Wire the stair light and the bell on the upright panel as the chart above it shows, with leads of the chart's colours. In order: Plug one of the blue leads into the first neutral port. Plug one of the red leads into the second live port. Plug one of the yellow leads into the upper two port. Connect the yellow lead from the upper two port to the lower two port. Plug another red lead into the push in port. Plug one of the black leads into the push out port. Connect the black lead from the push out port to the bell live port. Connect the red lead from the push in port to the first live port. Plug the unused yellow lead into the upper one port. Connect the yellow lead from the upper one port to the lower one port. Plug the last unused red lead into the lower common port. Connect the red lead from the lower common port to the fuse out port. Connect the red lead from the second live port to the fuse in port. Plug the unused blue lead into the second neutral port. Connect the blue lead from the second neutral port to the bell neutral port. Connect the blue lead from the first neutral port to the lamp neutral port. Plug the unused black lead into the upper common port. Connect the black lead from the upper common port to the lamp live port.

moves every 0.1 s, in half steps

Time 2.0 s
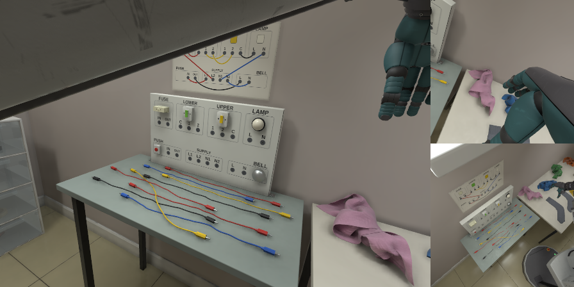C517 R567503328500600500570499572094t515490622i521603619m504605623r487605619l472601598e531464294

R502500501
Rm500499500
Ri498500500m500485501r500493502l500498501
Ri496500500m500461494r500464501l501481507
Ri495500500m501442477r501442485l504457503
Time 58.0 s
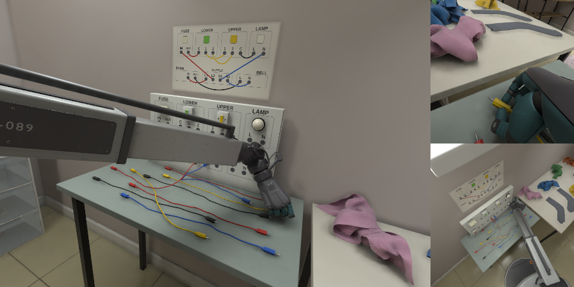C517 R565597392544588519524509403000t517536604i519560604m507532572r492529566l483531557e514548394

R490438493500492500500i501496498l500500502
R479424485502486501500m500501501l500500503
R465414479502480501500
R451410474504474499500
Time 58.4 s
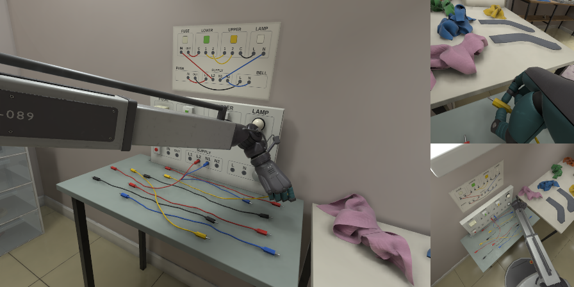C517 R559580388540588525535510407000t518536604i519560604m507533573r492529566l483531558e508534387

R442416473504470499500i501495497m500500501r499501500
R434422473504466499500t501503499r499501499
R427430479506464498500i501494496m500500499r499500498l501500500
R421438485506462500500t501504498i501493496m500500498r500500497l501500499
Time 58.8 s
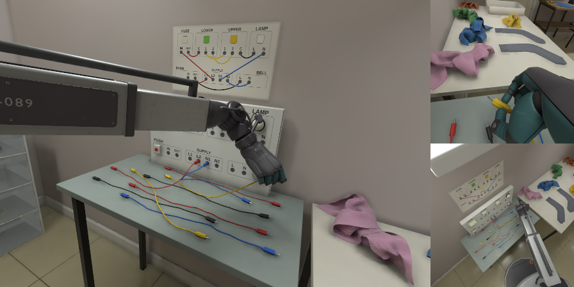C517 R543563384533586538558513420000t518536604i519559603m507533573r492529566l483531559e490518372

R421446493504462501500t501506497m500500497
R423452505506462500500i501493496
R424462518506462500500r500500498l501500500
R427468529506462500500t501508497i502492496
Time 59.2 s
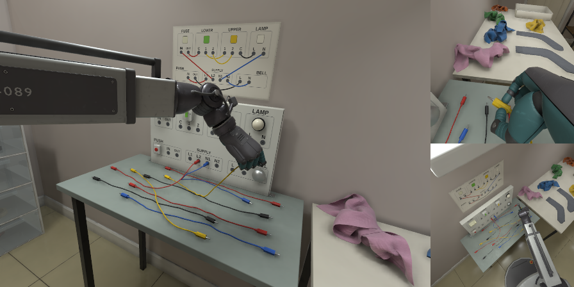C517 R525553386521585549579515440000t518536604i519559603m507533570r492529565l483531557e473509361

R431474543506462500500
R434480559506462500500
R439486578504464501500
R449492590504470501500
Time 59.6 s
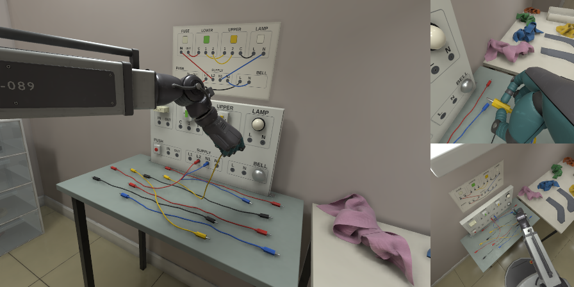C517 R510549400507583555592516464000t517536605i520558603m507533570r492529564l483530557e462506361

R460500599504480501500
R469504604502490501500
R481508607
R491508598
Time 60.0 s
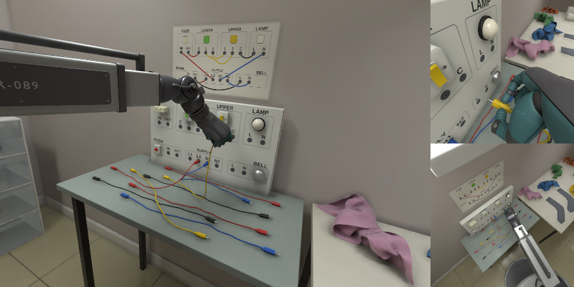C517 R503549422503582557594517470000t517536605i520558603m507533570r492529564l483530557e459506378

R498508586
R503506568
R507504548t503507496i500493496l501501500
R508502529t503506497i500494497
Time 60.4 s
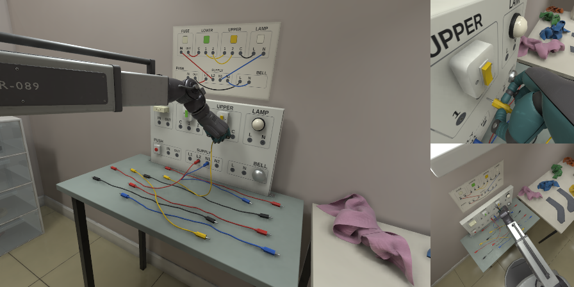C517 R504551436503582557594517470000t517536605i520558603m507533570r492529564l483531557e460507392

Rt502504498i499497498
Rm500500501l500500502
R502500499t501504498m500500502r499500500
Rm500500503l501500503
hold
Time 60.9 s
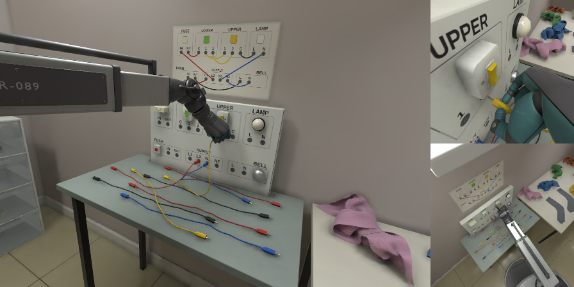C517 R504551437503582557594517471000t518535605i519559603m507532572r492529565l483531558e461507393

hold
Rt501504498r500501500l501500502
R504500499
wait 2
R502500499500498500500
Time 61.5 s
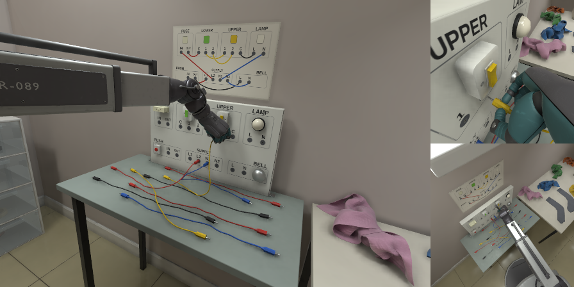C517 R504551436503582557594517471000t518535605i519559603m507532573r492530566l483531559e461507393

R502500501502494499500
R505502505502488499500
R506502507502490499500
R507502509
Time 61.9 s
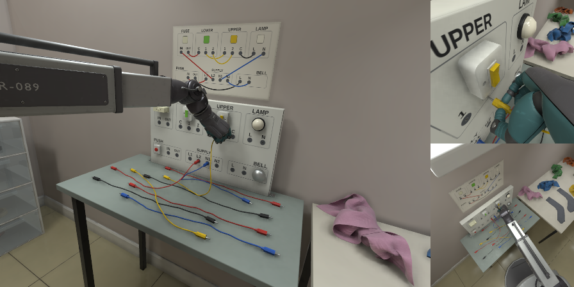C517 R505551438500581558596517477000t518535605i519559603m507532573r492530566l483531559e462508392

R507500509
R506500507
R503500503
hold
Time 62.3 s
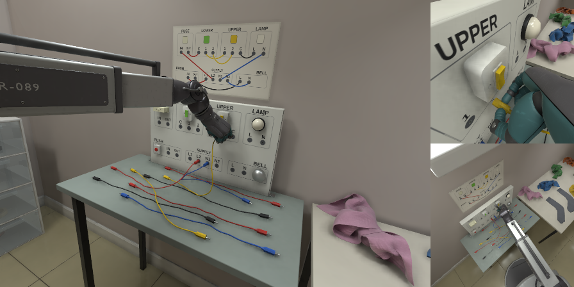C517 R505551439500581558596517477000t518535605i519559603m507532573r492530566l483531559e463508393

hold
R504496501
R507492502t501506497i501494497
R509494508t501508496i501492496m500500499r500500498l501500500
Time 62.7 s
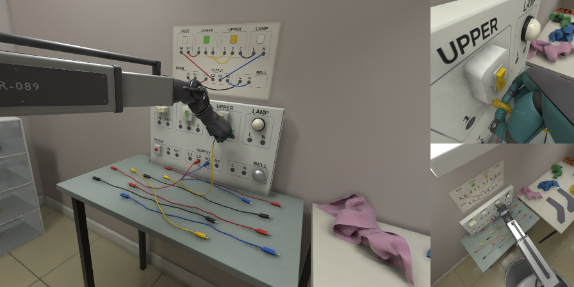C517 R506550439500581558596517477000t518535605i519559603m507532573r492530566l483531559e463507394

R508500512t501509495i502491495r500500497l501500499
R505502511t502511494i502490494m500500498
Rt502512494i502490494m500500498r499499497l500500499
Rt502514492i502489493
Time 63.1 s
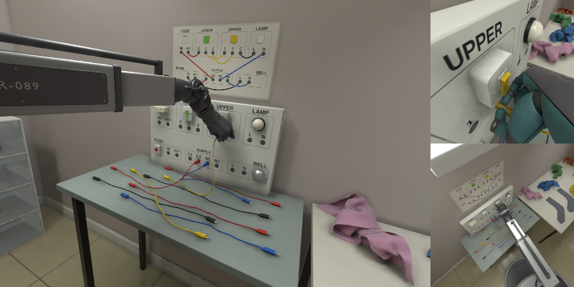C517 R507550440500581558596517477000t518536605i519557602m507532571r492529565l483531558e464507395

Rt502516490i503488492
Rt502517488i502487491l501500500
hold
Rt502510494i502492496l501500500
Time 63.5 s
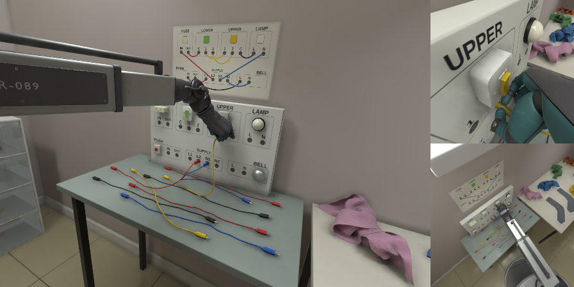C517 R507550440500581558596517477000t518537605i520557602m507532570r492529564l482531557e464507395

Rt500501500i500499500r500500501l500500501
R502502506t500499500i500501500r500500501
Rr500501500
R499502498t500498500i499502500r500500499
